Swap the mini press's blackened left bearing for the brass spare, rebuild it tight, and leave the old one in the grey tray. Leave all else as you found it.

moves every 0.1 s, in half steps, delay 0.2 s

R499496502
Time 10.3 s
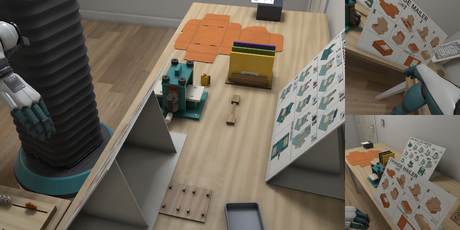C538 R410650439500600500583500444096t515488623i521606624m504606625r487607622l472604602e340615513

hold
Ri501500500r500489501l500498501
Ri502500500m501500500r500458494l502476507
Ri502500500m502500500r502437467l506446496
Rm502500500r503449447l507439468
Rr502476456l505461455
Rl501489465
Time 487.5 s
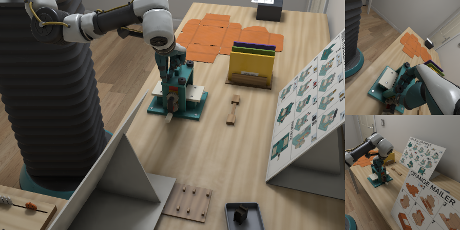C538 R495646488501600500514500599019t515530624i524565625m506562625r490540566l478539559e423606495

R496498501498564501500t501511497i499494499m500494498r500500498l501500498
R496498501500594500500t501517494i499491498m500491496r500500497
R497496503501602498500t502517495i499492498l501501497
R499498504500602500500t504515495m499493497r500500497
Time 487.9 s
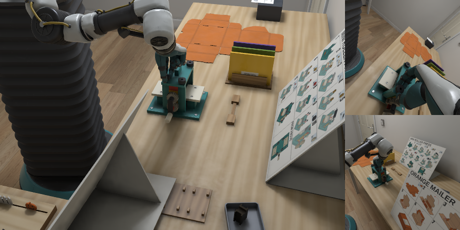C538 R495646487500600499537501593016t514532624i523564625m507561625r490540565l479539558e418608493

R500496506500598500500r500500497l500500498
R500496506501596498500l500500498
R500496506501598498500r500500497l500500498
R501496504501602498500
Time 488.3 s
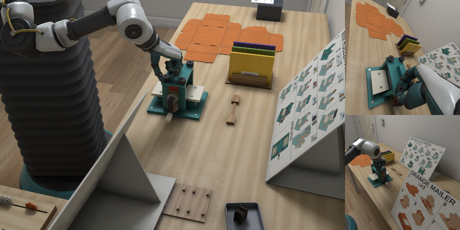C538 R494646487499600500593501536015t513532623i523563625m506561624r490540561l479540555e396615488

R501496504499604498500t505516495r500501497l500501498
R503496505498606499500
R503496505498610499500
R503496503498614499500i499493498r499501499l500501499
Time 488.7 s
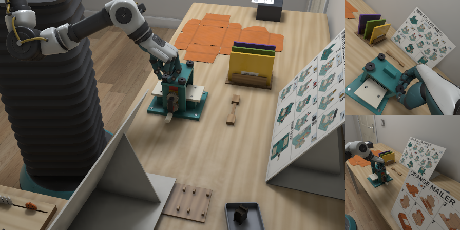C538 R494646487500600501592500461015t514532624i523563625m506560624r490541558l479541552e397627505

R503496503498614501500
R503496503499612502500
R503496503498612501500t505516495m500494498r500501499l500500499
R504496501498612501500t505514496m500495498
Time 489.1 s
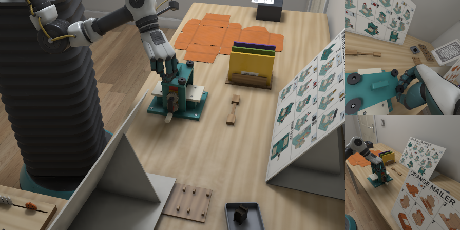C538 R494646488500600501534501406015t514532624i523563625m506560624r490542557l478542552e413628526

R504492501498582499500t502507498i500497499m500498499
R502490501498540499500t500499500i500501500m500501500r500499501l500500501
R502492501498482499500t500497500i500503500m500502500
R502492501500426500500t501496500i500505500m500504500
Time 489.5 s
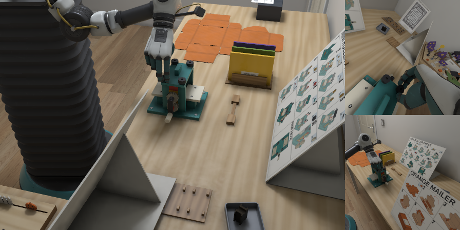C538 R494646488500600501476501403017t513531624i524563625m506561625r490542556l478542551e426622531

R498494501500396500500t501497500m500504500
R498494501500390500500i500502500
R497496503500390500500t500499500
R499496502501388498500t500499500m500502500
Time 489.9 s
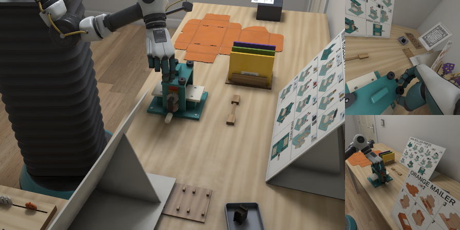C538 R495646488499600500542501409025t513527624i524568625m506566625r490541557l478542552e412629525

R499498502501390498500t501498500m500502500r500500502l500500502
R499496502501392498500i500501500m500502500r500499506l501498505
R497496503502394499500
R497496503502398501500l500500503
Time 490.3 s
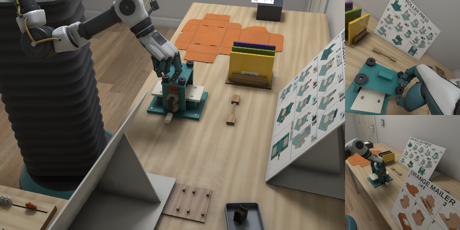C538 R495646488499600499595500470028t514525624i524568625m506568625r490541560l478541554e397626503

R499496502502400501500r500500502l500500502
R502496501504404499500m500501500r500500502
R502496501504406499500t501504500i500496500m500496500r500500503l501499503
R500496500502404501500l501499502
